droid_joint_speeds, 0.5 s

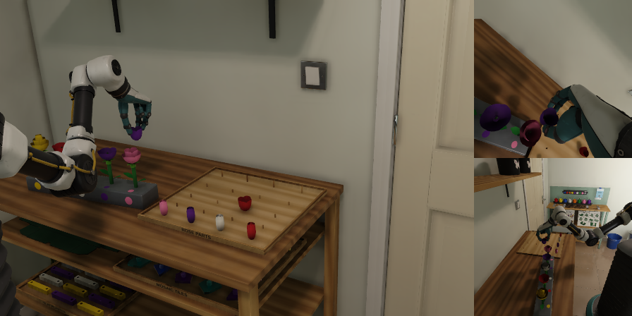R joints 48 15 87 -5 -100 22, 591 -387 234, 0 -1 -100, 84 -53 1, 33, tips 15 21 125, 24 69 126, 6 70 125, -10 41 60, -21 40 55. Torso joints 380. Base. Camera -880 -610 693, 93 -5 -37, -7 -100 -5

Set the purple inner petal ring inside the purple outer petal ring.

[0.01, -0.41, -0.08, -0.36, 0.07, 0.02, 0.81, 0.000, 0.000, 0.000, 0.000, 0.000, 0.000, 0.000, 0.000, 0.000, 0.000, 0.000, 0.000, 0.000, 0.000, 0.000, 0.000, 0.000, 0.000, 0.000]
